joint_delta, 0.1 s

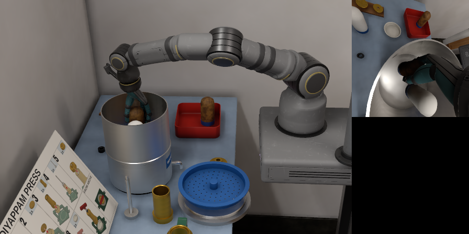R joints -27 58 -50 69 35 76 124, 572 -20 935, 38 29 -88, -71 -52 -48, 51, tips 14 33 105, 19 96 101, 3 96 105. Torso joints 583. Base. Camera 237 1311 1780, 12 -84 -53, -99 -11 -5

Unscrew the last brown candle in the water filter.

R493463523548468443328485t502522491i499486505m501485503 B500500500
